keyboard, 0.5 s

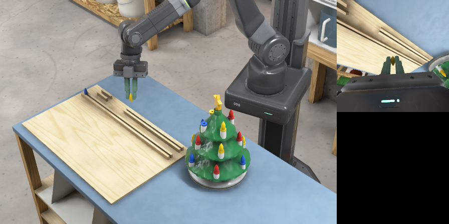R -181 1171 1554, -5 95 -30, 99 0 -16, 12. Base. Camera 1298, -3 63 78, 100 4 0

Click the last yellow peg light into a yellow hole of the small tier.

> d87 r45 s61 k1 q9 x12
